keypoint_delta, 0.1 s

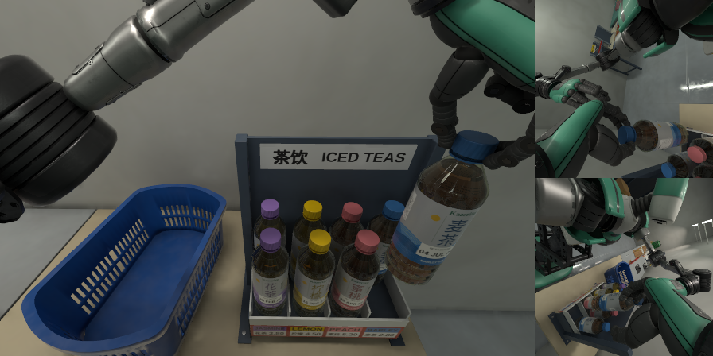R 321 88 151, -13 91 40, -96 -1 -29, 45, tips 15 17 124, 24 77 125, 6 77 125, -10 40 66, -22 39 59. L 203 107 209, 29 91 29, -71 0 71, 25, tips 16 -26 124, 24 -66 125, 7 -66 126, -10 -43 56, -22 -42 51. Base. Head 0 28. Camera 590, 0 58 82, 100 0 0

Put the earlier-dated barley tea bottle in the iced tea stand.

R499500500505500502496500499t500501500i500500500m500499500r500500501l501500499 L514548512514499488492498508t502472490i499514496m499515494r500500500l500500500 B500500500
